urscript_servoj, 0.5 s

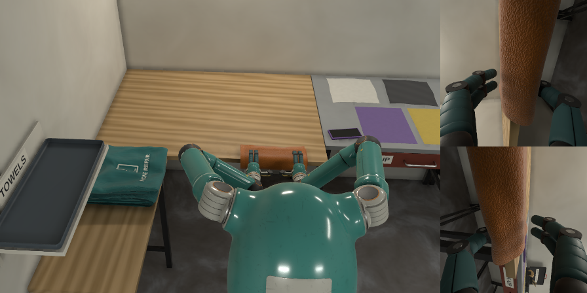R joints 110 40 -118 110 -2 -90 133, 612 -85 802, 97 0 -23, 23 1 97, 58, tips 0 -37 146, 12 37 147, -12 37 147. L joints 97 46 -105 110 -13 -87 122, 617 106 798, 98 0 -20, -20 0 -98, 56, tips 0 37 146, 12 -36 147, -12 -36 147. Torso joints 386. Base. Camera -861 185 2074, 77 4 -63, 5 -100 0
servoj([1.9184, 0.6913, -2.0680, 1.9191, -0.0388, -1.5681, 2.3171]) # right
rq_move(139) # right
set_thumb([0.000, -0.037, 0.146]) # right
set_index([0.012, 0.037, 0.147]) # right
set_middle([-0.012, 0.037, 0.147]) # right
servoj([1.6950, 0.8105, -1.8397, 1.9138, -0.2309, -1.5199, 2.1301]) # left
rq_move(142) # left
set_thumb([0.000, 0.037, 0.146]) # left
set_index([0.012, -0.036, 0.147]) # left
set_middle([-0.012, -0.036, 0.147]) # left
set_torso([0.386])
set_base([0.000, 0.000, 0.0000])

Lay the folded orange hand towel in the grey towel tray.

servoj([1.9237, 0.7000, -2.0622, 1.9557, -0.0362, -1.5948, 2.3091]) # right
rq_move(176) # right
set_thumb([0.000, -0.027, 0.146]) # right
set_index([0.012, 0.027, 0.147]) # right
set_middle([-0.012, 0.027, 0.147]) # right
servoj([1.6962, 0.8216, -1.8348, 1.9517, -0.2306, -1.5454, 2.1186]) # left
rq_move(176) # left
set_thumb([0.000, 0.028, 0.146]) # left
set_index([0.012, -0.027, 0.147]) # left
set_middle([-0.012, -0.027, 0.147]) # left
